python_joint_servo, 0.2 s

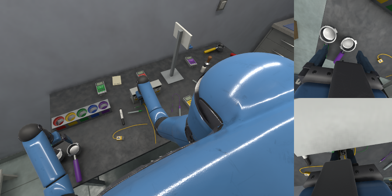R joints 18 18 77 0 -96 -4, 522 -360 63, -1 1 -100, -24 -97 -1, 24. L joints -2 16 94 0 -110 2, 526 203 142, 0 0 -100, 0 -100 0, 94. Torso joints 804. Base. Camera 86 -45 880, 45 -36 -82, -62 -78 0
right.servo_j([0.319, 0.317, 1.341, 0.006, -1.669, -0.073])
right.gripper.move(0.024)
left.servo_j([-0.029, 0.280, 1.645, 0.000, -1.925, 0.029])
left.gripper.move(0.094)
torso.move(0.804)
base.move(0.000, 0.000, 0.000)

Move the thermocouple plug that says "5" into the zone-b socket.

right.servo_j([0.318, 0.343, 1.302, 0.006, -1.656, -0.072])
right.gripper.move(0.000)
left.servo_j([-0.029, 0.280, 1.646, 0.000, -1.926, 0.029])
